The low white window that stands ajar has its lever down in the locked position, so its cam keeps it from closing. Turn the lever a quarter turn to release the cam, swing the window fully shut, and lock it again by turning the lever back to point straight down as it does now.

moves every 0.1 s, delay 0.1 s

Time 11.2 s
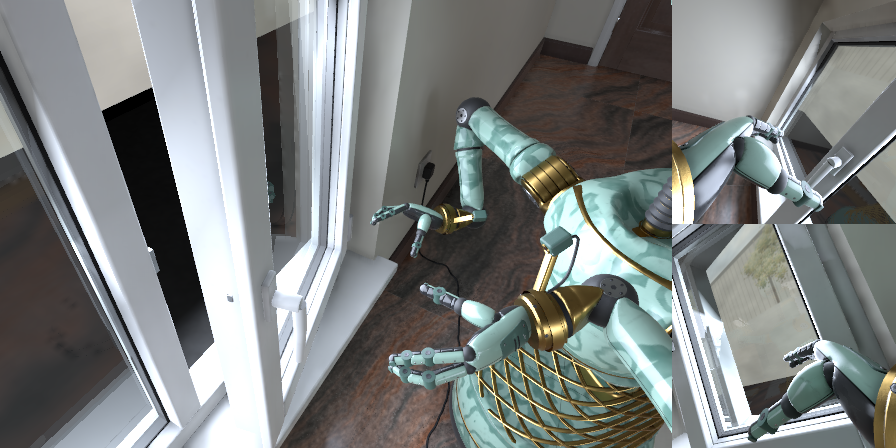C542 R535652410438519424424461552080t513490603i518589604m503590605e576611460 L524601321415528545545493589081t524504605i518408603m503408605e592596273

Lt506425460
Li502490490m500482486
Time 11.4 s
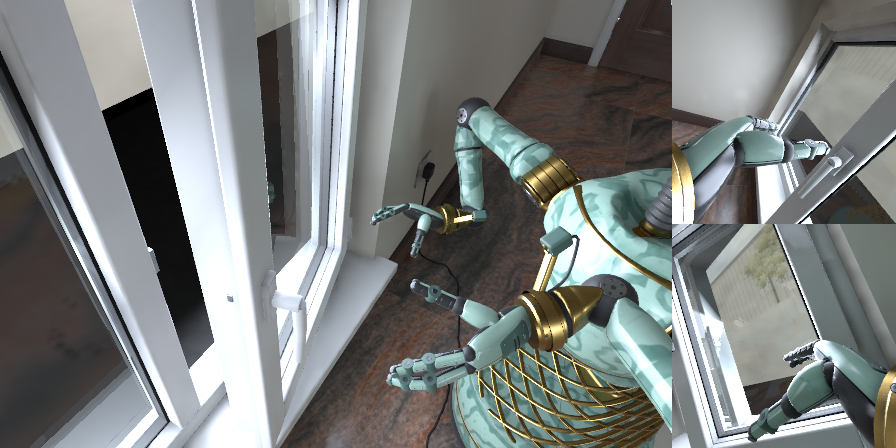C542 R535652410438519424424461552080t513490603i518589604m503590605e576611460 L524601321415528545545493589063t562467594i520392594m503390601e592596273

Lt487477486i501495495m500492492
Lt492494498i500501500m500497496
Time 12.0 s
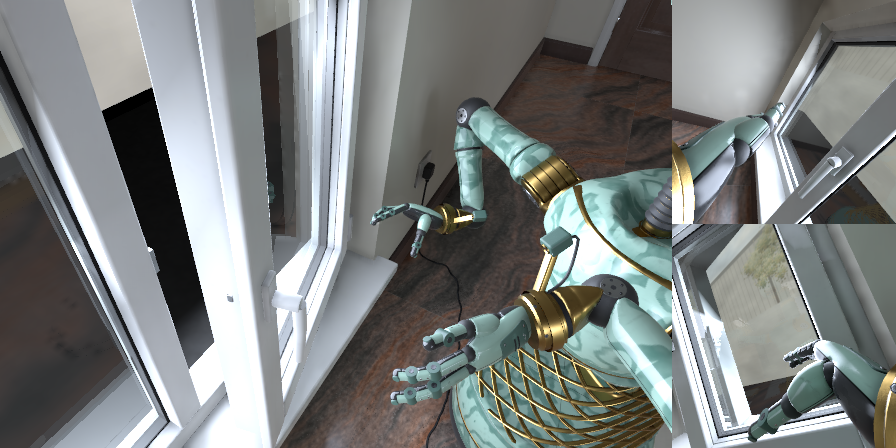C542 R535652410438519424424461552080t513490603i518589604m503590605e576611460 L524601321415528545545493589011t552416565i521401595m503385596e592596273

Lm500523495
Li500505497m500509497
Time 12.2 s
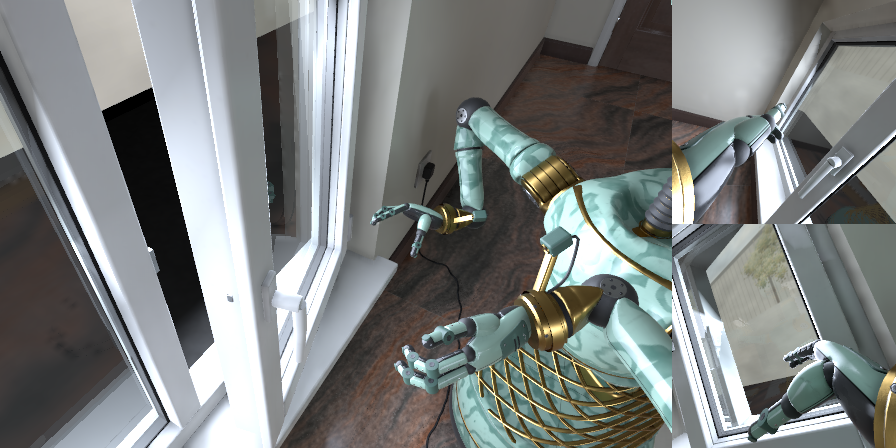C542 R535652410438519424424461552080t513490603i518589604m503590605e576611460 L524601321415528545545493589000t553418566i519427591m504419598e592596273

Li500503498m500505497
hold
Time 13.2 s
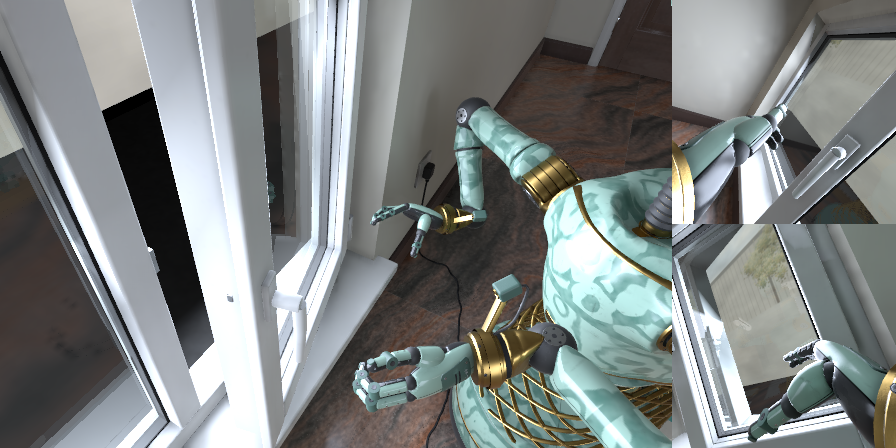C542 R535652410438520424424461552080t513490603i518589604m503590605e576611460 L511614321418517555555496583000t554419567i519432588m504429593e589608272

L473525509502511512500
L472524515502511512500
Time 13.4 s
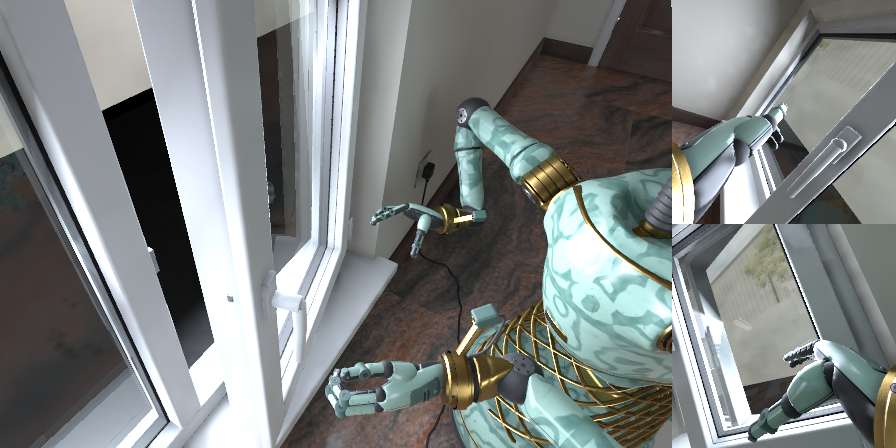C542 R535652410438520424424461552080t513490603i518589604m503590605e576611460 L505620323422509562563499578000t554419567i519432588m504429593e587614272

L476521520502509508500
L481515524501505504500
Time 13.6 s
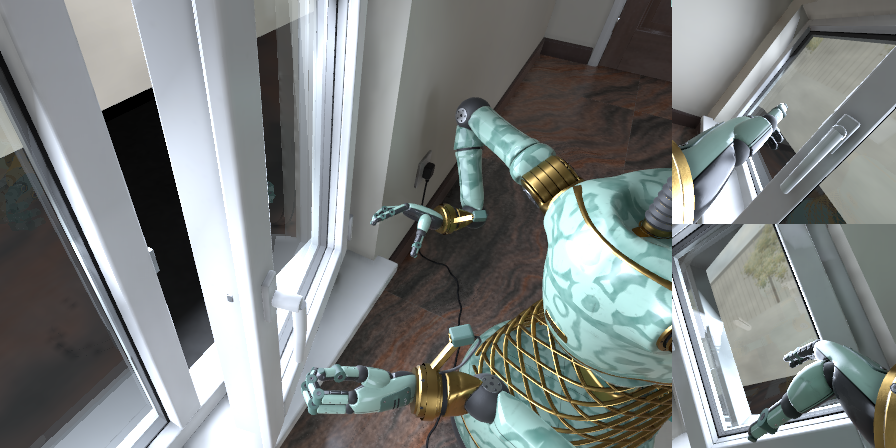C542 R535652410438520424424461552080t513490603i518589604m503590605e576611460 L499625327428501569569504572000t554419567i519432588m504429593e584621275

L485508524e483514522
L489504521501500501500i500504498m500504498e486511520
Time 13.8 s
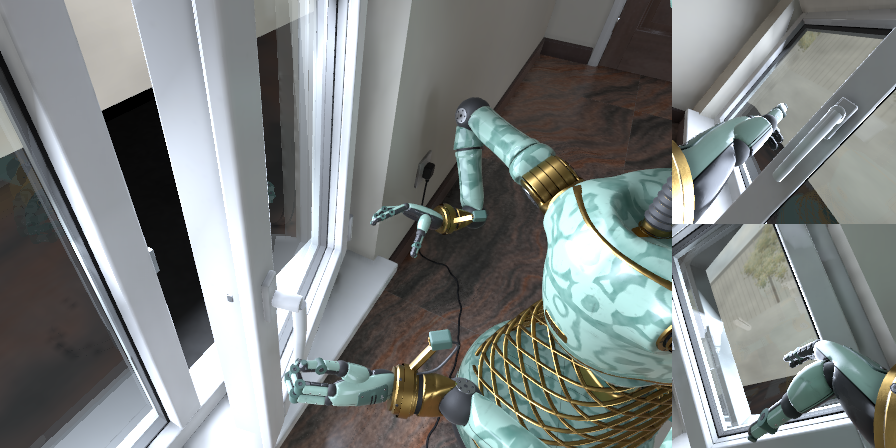C542 R534652410438520424424461552080t513490603i518589604m503590605e576611460 L494629332431498572572506569000t554419567i519432588m504429593e580625280

L494501516i500511494m500512494e490503514
L497500512i500501500m500512493e493500510
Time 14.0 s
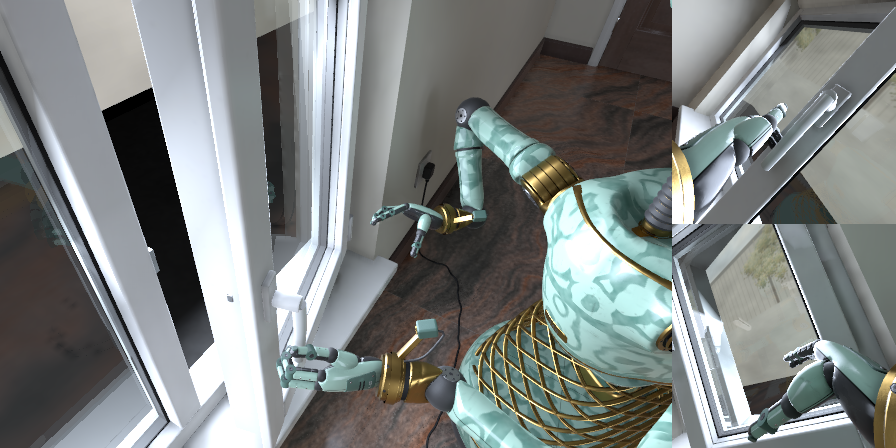C542 R535652410438519424424461552080t513490603i518589604m503590605e576611460 L492630337431497572572506569000t554419567i519433588m504430593e577627285

L499499508m500511493
R501500499 Lm500509492
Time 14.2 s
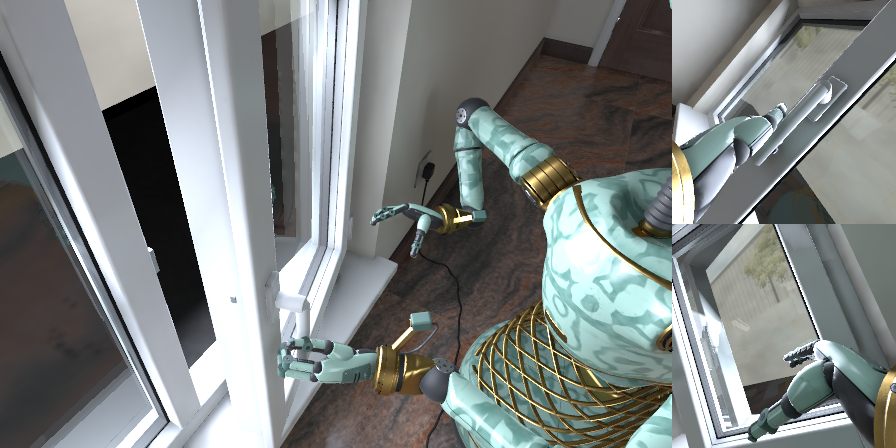C542 R534652410438519424424461552080t513490603i518589604m503590605e576611460 L491630340431497572572506569000t554419567i519438585m504439588e576627287

L499500502m500508491
L498500502t501501501m500507491
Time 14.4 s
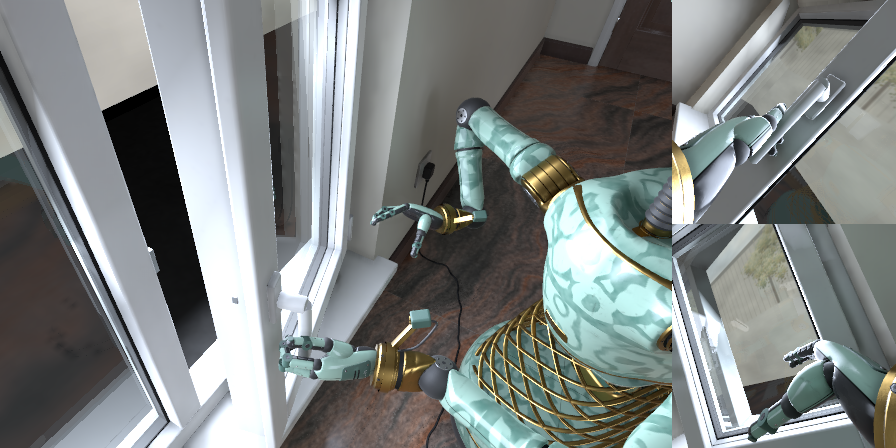C542 R535652409438519424424461552080t513490603i518589604m503590605e576611460 L491630340431497572572505569000t553419566i519434587m504445584e575627287

L498499502i500505496m500502498
L498499501i500506496m500502497
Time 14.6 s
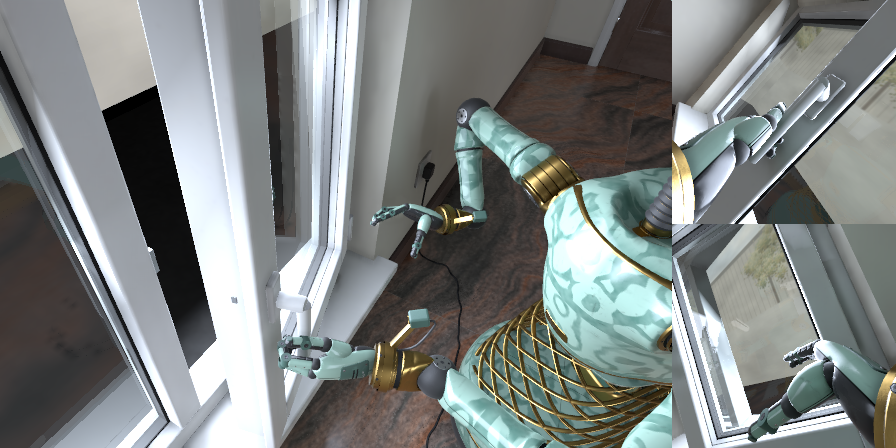C542 R535652409438519424424461552080t513490603i518589604m503590605e576611460 L490630340431497572572505569000t553418565i519434588m504449579e575627288

L497499501i500507496m500503496
L497499501i500507496m500504495
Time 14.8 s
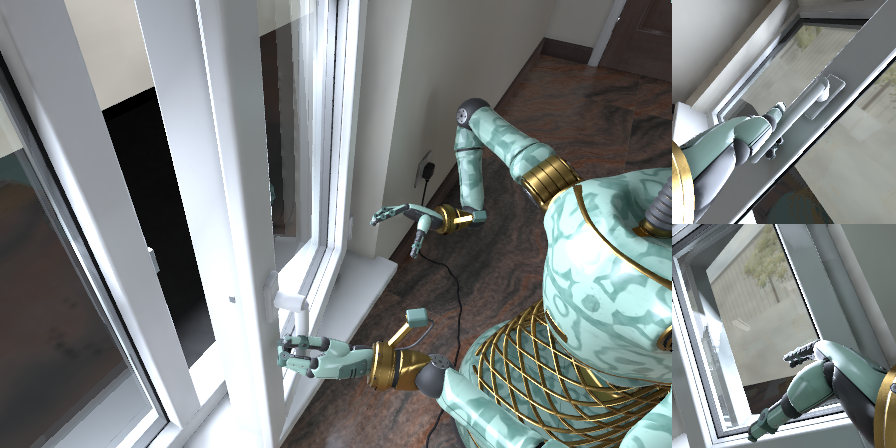C542 R535652410438519424424461552080t513490603i518589604m503590605e576611460 L490630340431496572572505569000t554418565i519438584m504450579e575627288

Li499508495m500504494
Li499507495m500503494
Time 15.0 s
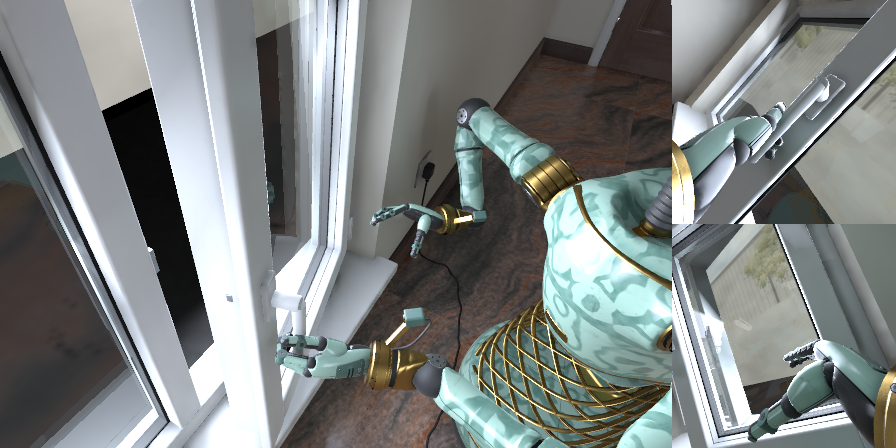C542 R535652410438520424424461552080t513490603i518589604m503590605e576611460 L489630341431496572572505569000t553418565i519442582m504452577e574627289

L501500501i500505495m500503494
Li500505496m500503494
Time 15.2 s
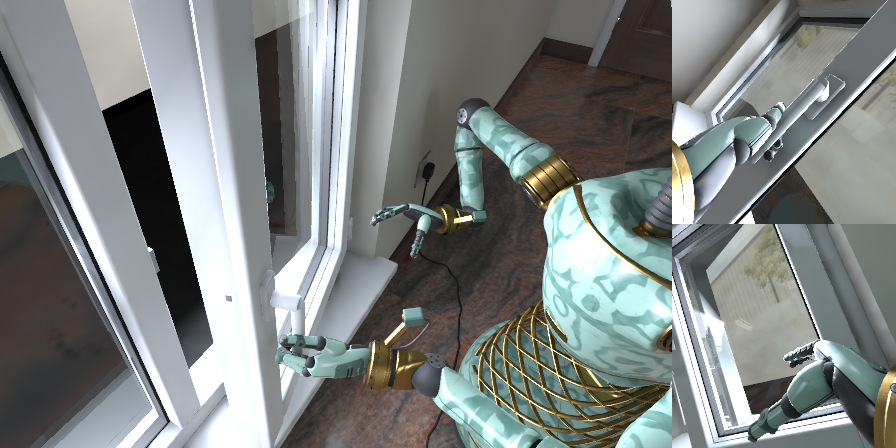C542 R535652410438519424424461552080t513490603i518589604m503590605e576611460 L489630341431496572572505569000t553418565i519446580m504455574e574627289

Li500504496m500503494
L500499503502500499500i500504495m500502494
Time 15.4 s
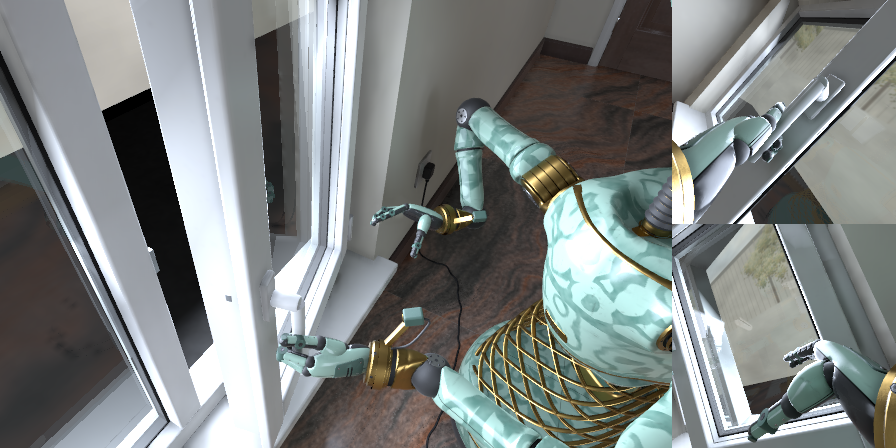C542 R534652410438519424424461552080t513490603i518589604m503590605e576611460 L489630341431496572572505569000t553417564i519449578m504457571e574627289

L500498506505500498500i500504495m500502494
L501497510510500497500i500504495m500502494
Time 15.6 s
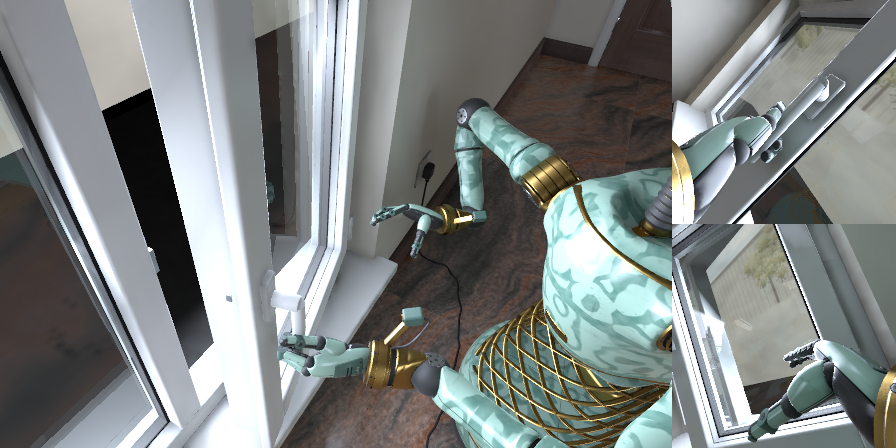C542 R534652409438520424424461552080t513490603i518589604m503590605e576611460 L488629341431494572572503570000t554418564i519452575m504458568e574628290

L503495515514501496500i500503495m500501495
L505493520516501495500i500503495m500501495
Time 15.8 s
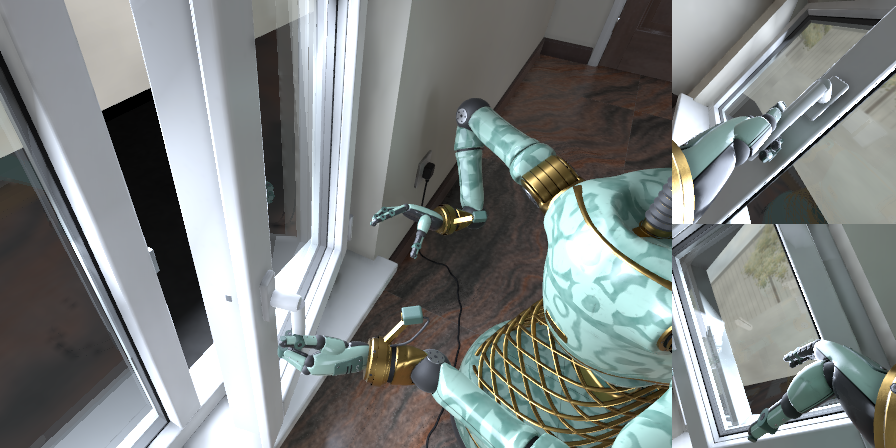C542 R534652409438520424424461552080t513490603i518589604m503590605e576611460 L488629342430491571571497570000t554418565i519454573m504457566e574628290

R501500502 L505491523517501495500i500503495m500501495
L505490523517501495500i500503495m500501495
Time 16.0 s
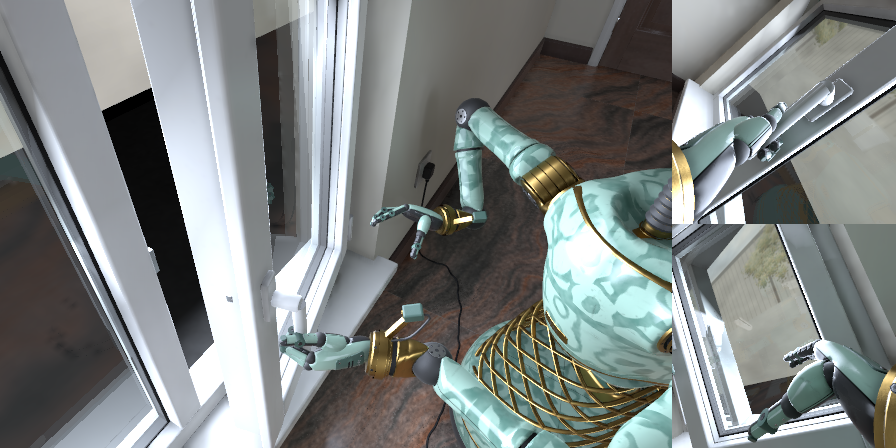C542 R534652409438520424424461552080t513490603i518589604m503590605e576611460 L489627343430485569571486569000t554419565i519455571m504456564e573628291

R501500502 L505488522518501496500i500502495m500501495
L505486521518501496500i500502495
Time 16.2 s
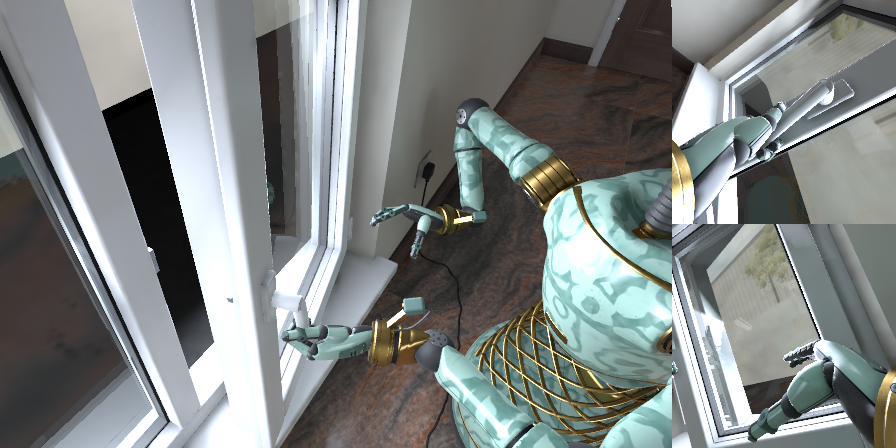C542 R534652409438520424424461552080t513490603i518589604m503590605e576611460 L490626347429479567570474566000t554418565i519456569m504456563e572629293

L505485520517501495500i500502495m500500495
L505484518517501495500i500502495
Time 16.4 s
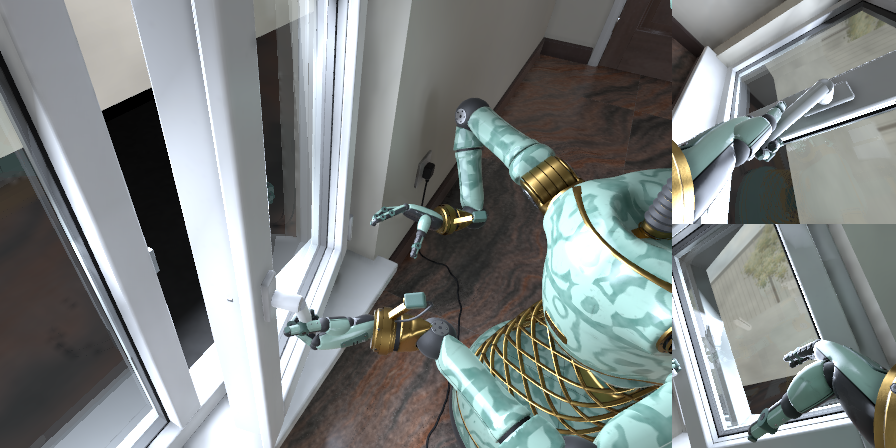C542 R534652409438520424424461552080t513490603i518589604m503590605e576611460 L490624349428472564570463562000t554418564i519456567m504456561e572630295

L505483517517501496500i500502495m500500495
L505482515517501496500
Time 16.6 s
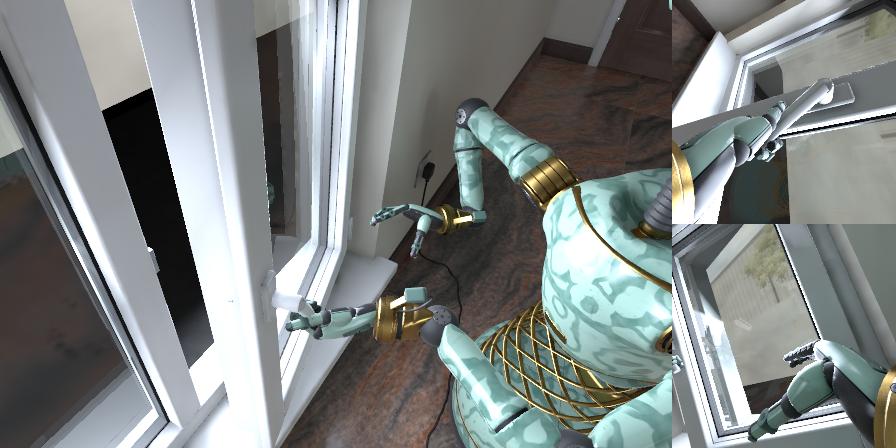C542 R534652409438520424424461552080t513490603i518589604m503590605e576611460 L491621351427466560568452556000t554418564i519457566m504456560e571630297

L504481514516501496500i500502495
L504480513516501496500m500500496e495499513
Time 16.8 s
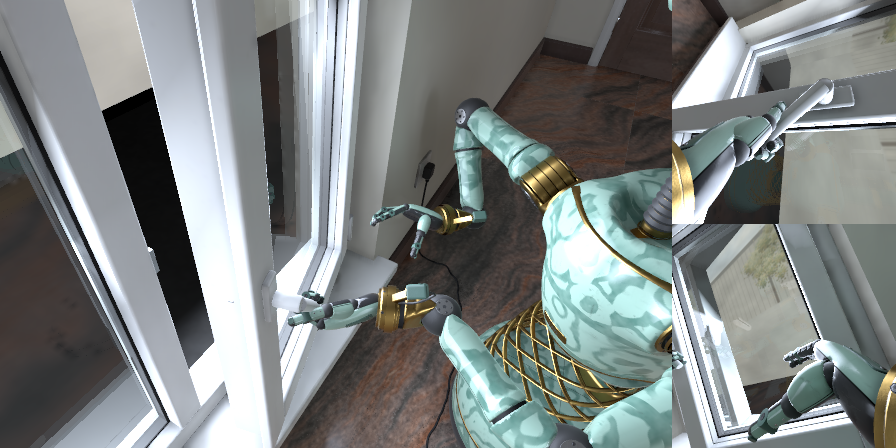C542 R534652409438520424424461552080t513490603i518589604m503590605e576611460 L491618353426461555566443548000t554418564i519457565m504456560e570630299

L503479512517501496500i500501495m500500496
L503478511517501496500
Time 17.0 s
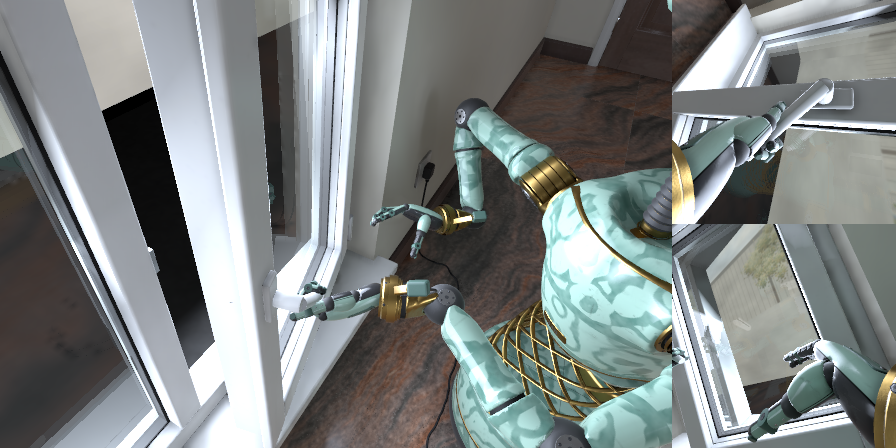C542 R534652409438520424424461552080t513490603i518589604m503590605e576611460 L492616354425457550564435541000t554418564i519458564m504456559e570631301

L503477509517501496500i500501495m500500496
L503477507517501496500
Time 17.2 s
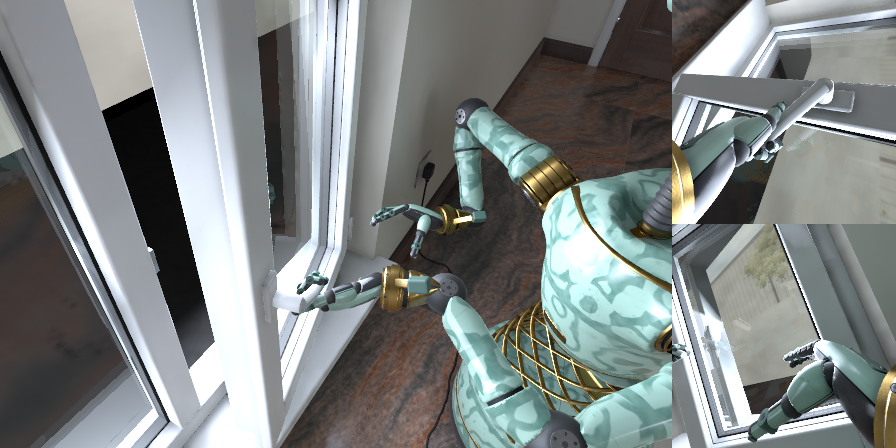C542 R534652409438520424424461552080t513490603i518589604m503590605e576611460 L492612355423453543561428531000t554418564i519458564m504457559e569631303

R502499501 L503477506517501496500m500500496
L502476504516502496500i500501495
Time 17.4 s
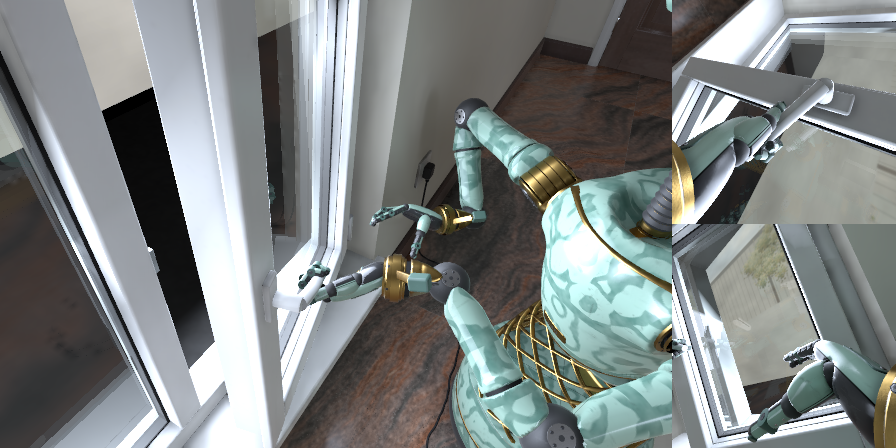C542 R534652409438520424424461552080t513490603i518589604m503590605e576611460 L492609356421451537558422521000t554418564i519458563m504457559e568630305

L502476503516502496500m500500496
R501499500 L502477501515501497500
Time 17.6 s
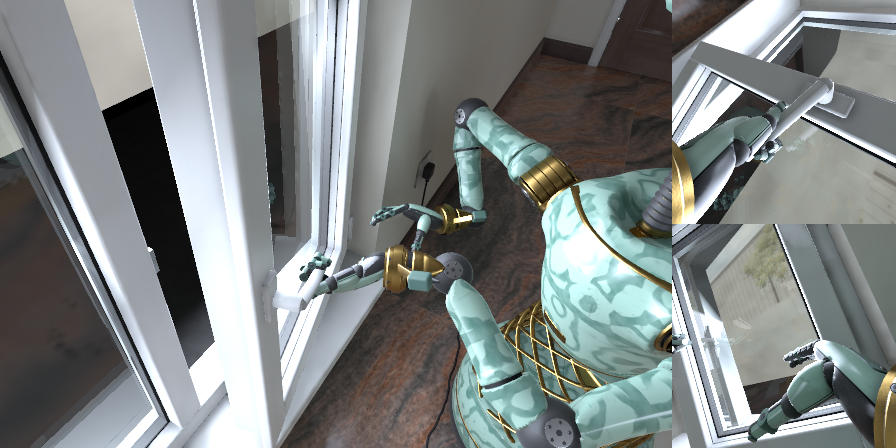C542 R534652410438520424424461552080t513490603i518589604m503590605e576611460 L492606356419450531555417511000t554418564i519458563m504457558e568629306

L501475500513501498500m500500496
L500477500510501498500
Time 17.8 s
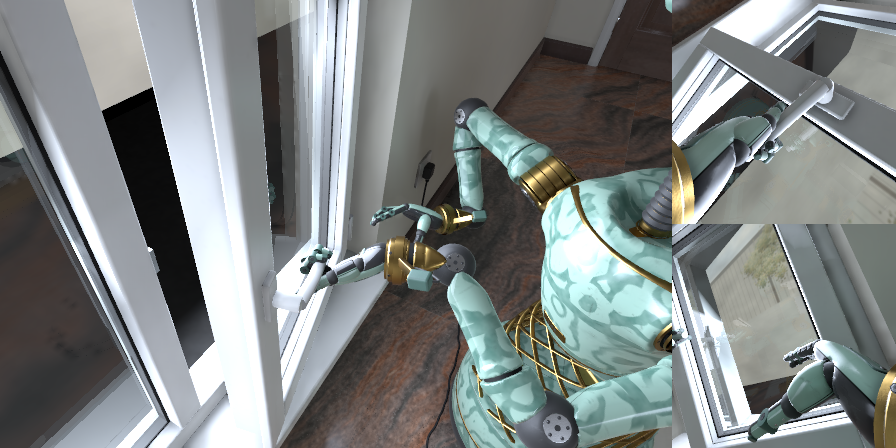C542 R534652410438520424424461552080t513490603i518589604m503590605e576611460 L492603356417449524553415500000t554418564i519458563m504457558e567628308

L501482500507502498500m500500495
L499488500i500501495
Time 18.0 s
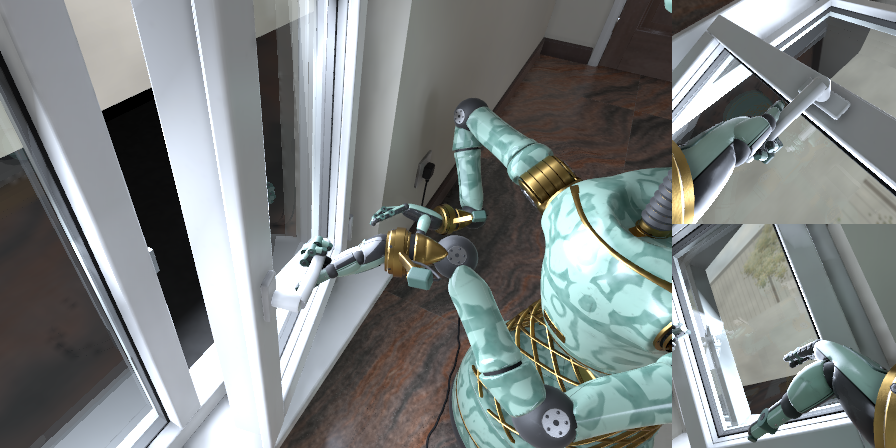C542 R534652410438520424424461552080t513490603i518589604m503590605e576611460 L491600356416449519551414492000t554417562i519458563m504458558e567627309

L495492501498503501500
L488495504496506501500
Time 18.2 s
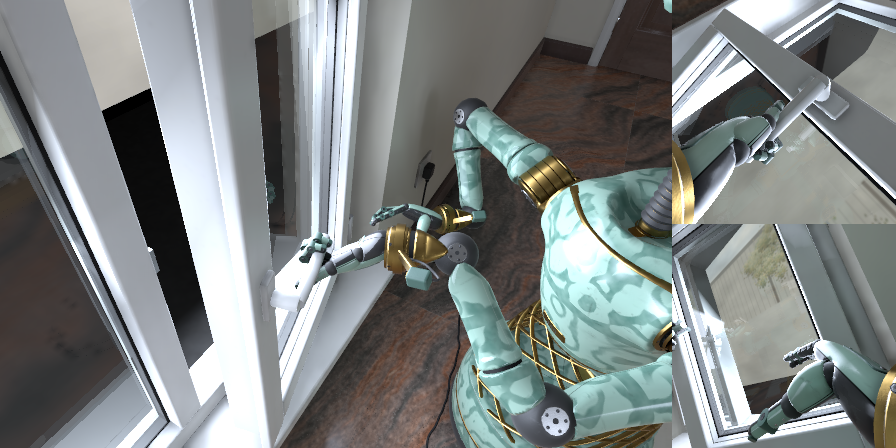C542 R534652410438520424424461552080t513490603i518589604m503590605e576611460 L491598355416449518550414489000t554416562i519458562m504458557e567626309

L481497506494508501500
L476498508495510500500
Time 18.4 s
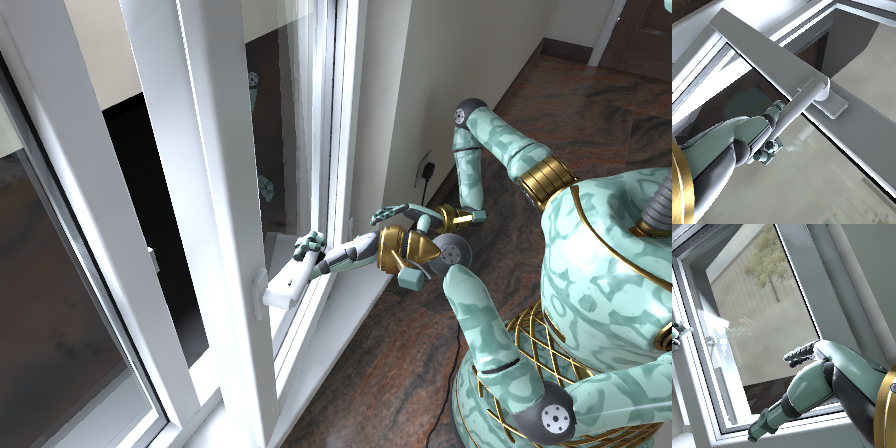C542 R534652410438520424424461552080t513490603i518589604m503590605e576611460 L488598356417448520551415488000t554416562i519458562m504458557e567626310

L472498510496511499500m500499495
L474498510497510499500
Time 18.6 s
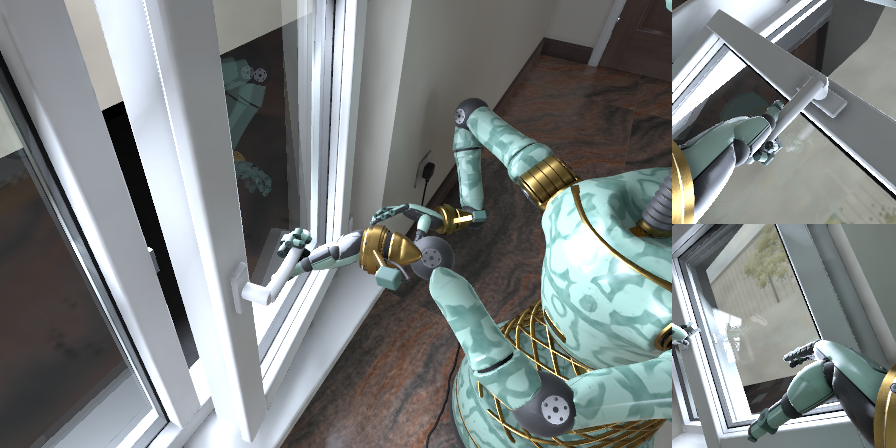C542 R534652410438520424424461552080t513490603i518589604m503590605e576611460 L482598358419448526551415487000t553416561i519459562m504459557e566623312

L481499508497509500500i500501495m500499495
L488499506497507500500
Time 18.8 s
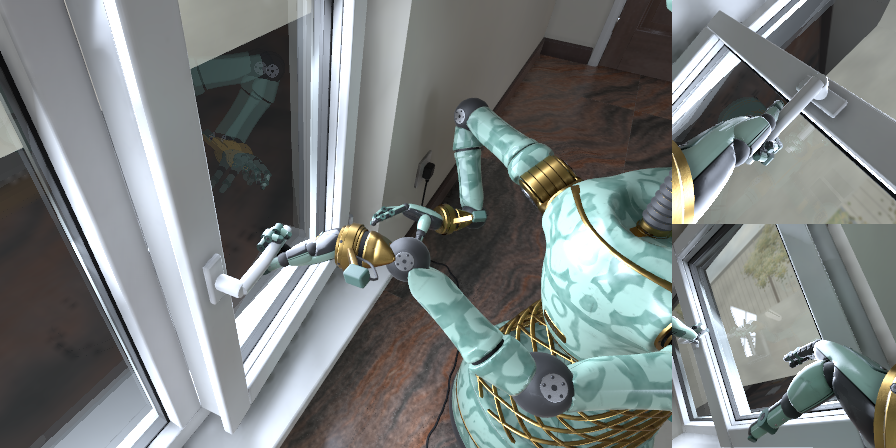C542 R534652410438520424424461552080t513490603i518589604m503590605e576611460 L476599361421448532550415484000t553416561i519459562m504459557e565618316

R501499499 L493499504498505500500m500499495
L498498502m500499495
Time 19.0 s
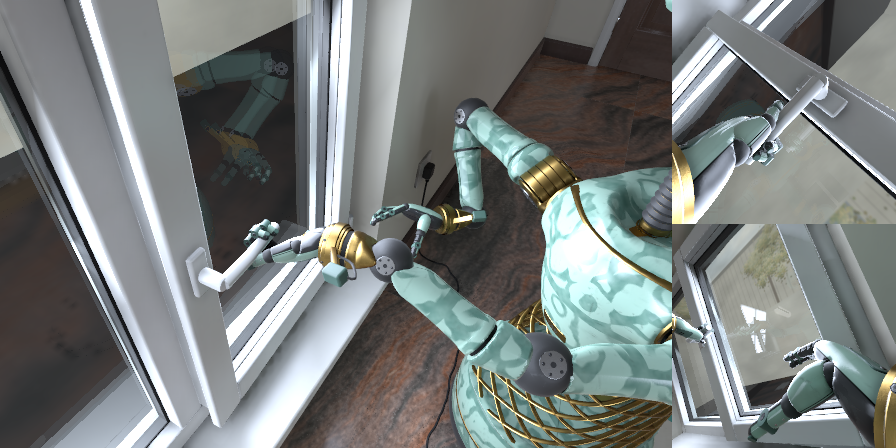C542 R534652410438520424424461552080t513490603i518589604m503590605e576611460 L472599362422448535549415482000t553416561i519459561m504459556e565614320

hold
L506498499497502500500
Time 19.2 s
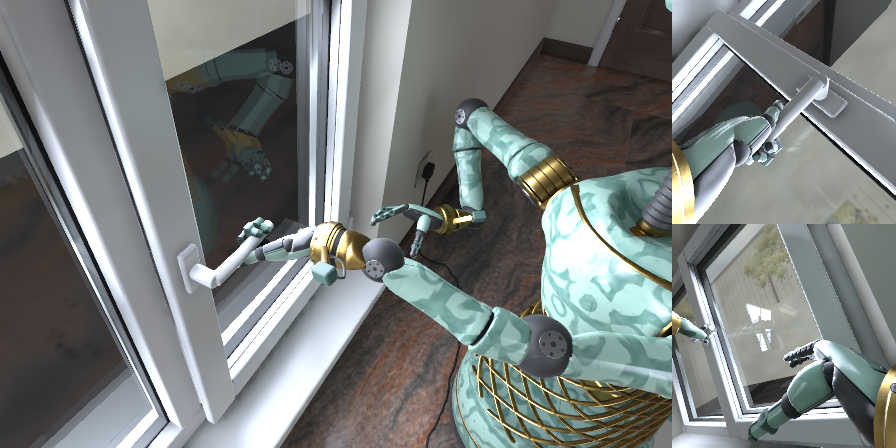C542 R534652410438519424424461552080t513490603i518589604m503590605e576611460 L470599363423448536549415481000t554416561i519460561m504460556e565612324

Lm500499495
R502499500
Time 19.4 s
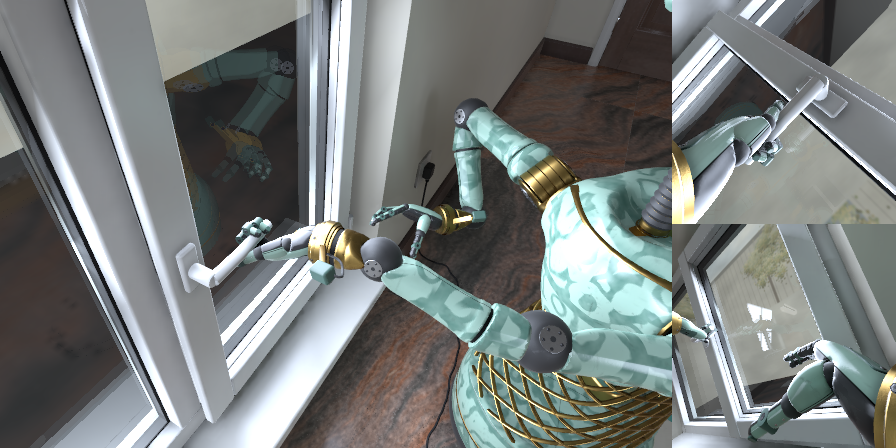C542 R534652410438520424424461552080t513490603i518589604m503590605e576611460 L470599363423448537549415481000t554416561i519460561m504460556e565612324

L508501499t502502502
Li501500500m500500501
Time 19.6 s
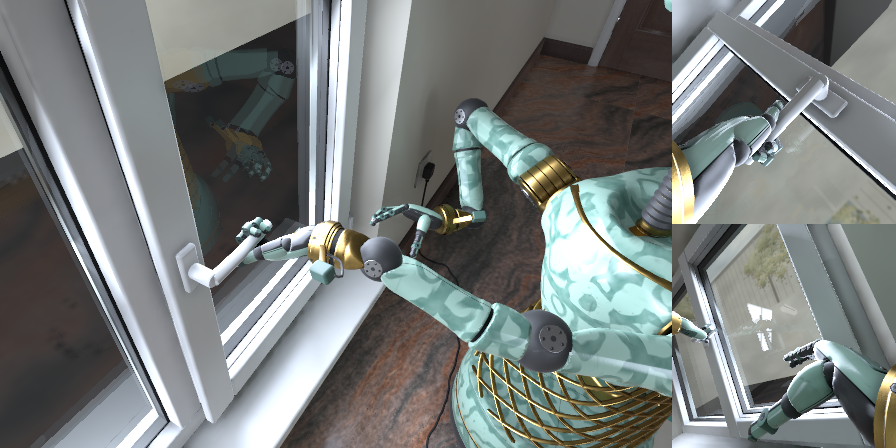C542 R534652410438519424424461552080t513490603i518589604m503590605e576611460 L470599363423448537549415481000t554416561i519460561m504460556e565612323

Li500493515m500494520
L506502499i500481523m500478534
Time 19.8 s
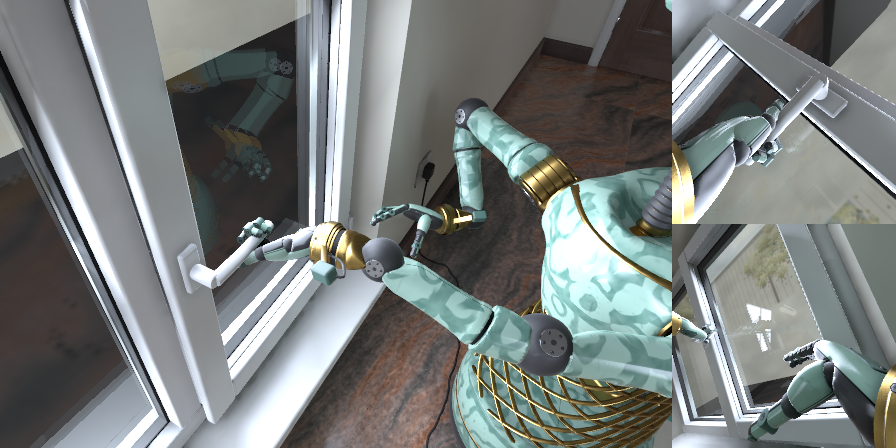C542 R535652410438519424424461552080t513490603i518589604m503590605e576611460 L470599363423448537549415481000t554416561i519460563m504461558e565612323

L505503499497502500500i500476522m501472531
L505504499t501503503i501478513m501475518
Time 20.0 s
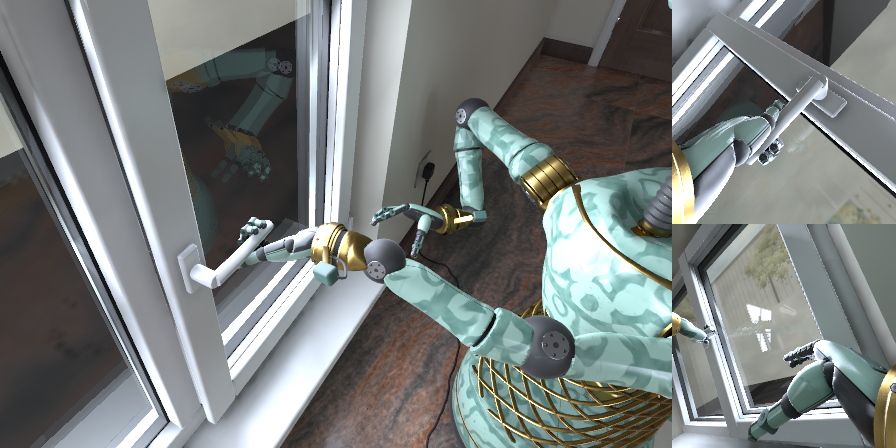C542 R535652410438519424424461552080t513490603i518589604m503590605e576611460 L471599363423448538549415482000t554416562i518454575m504456575e565613322

L505505498498500500500t501503504i501486505m499485506
L506508497t500503505i501494501m499493502
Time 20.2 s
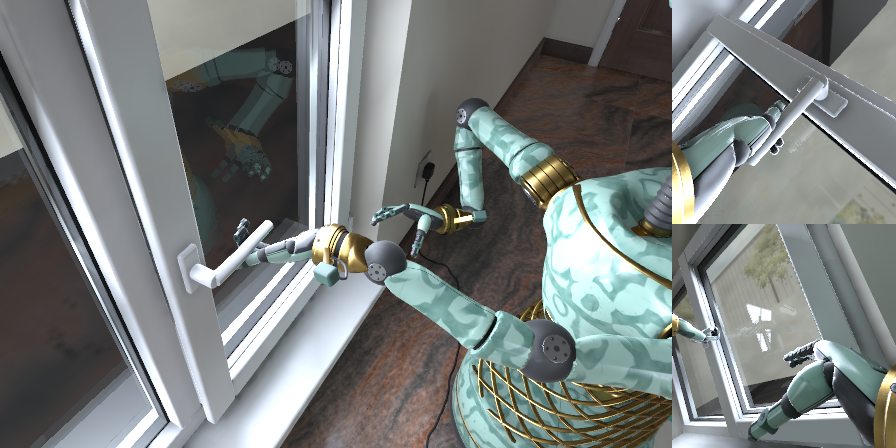C542 R535652410438519424424461552080t513490603i518589604m503590605e576611460 L471599363424448539549415483000t555417563i519438587m505436591e565613321

L508510497i500499500
L510513495t499500501
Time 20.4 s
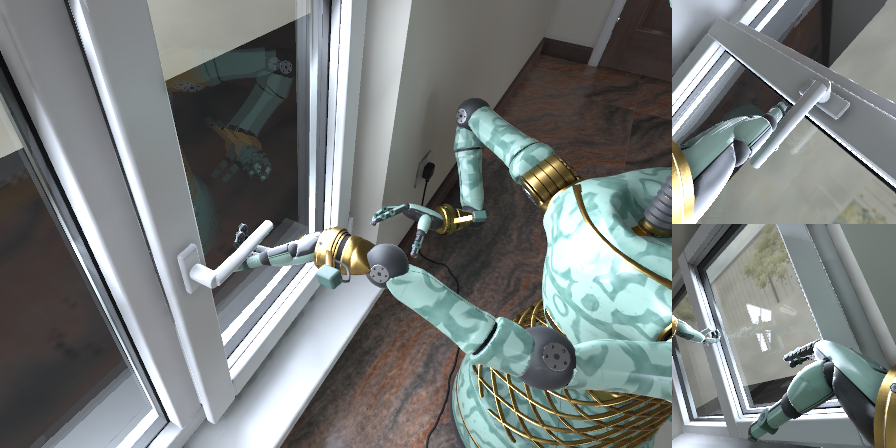C542 R535652410438519424424461552080t513490603i518589604m503590605e576611460 L472601363424449540549414484000t555419566i520432588m504430593e565615319

L512516494
L517512492
